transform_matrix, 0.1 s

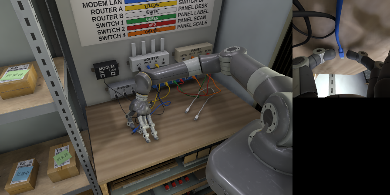R 604 131 10, -16 38 -91, -98 -16 10, 24, tips 0 -25 158, 30 123 158, 0 22 160, -30 125 157. Base. Camera 2 438 711, 68 -44 -59, -56 -82 -4
matrix: 0.109 -0.981 -0.159 0.604 -0.909 -0.162 0.383 0.131 -0.402 0.103 -0.910 0.010; gripper: 0.024; thumb: 0.000 -0.025 0.158; index: 0.030 0.123 0.158; middle: 0.000 0.022 0.160; ring: -0.030 0.125 0.157
base: 0.000 0.000 0.000

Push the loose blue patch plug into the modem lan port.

matrix: 0.109 -0.982 -0.156 0.604 -0.910 -0.161 0.382 0.132 -0.401 0.100 -0.911 0.005; index: 0.030 0.125 0.157
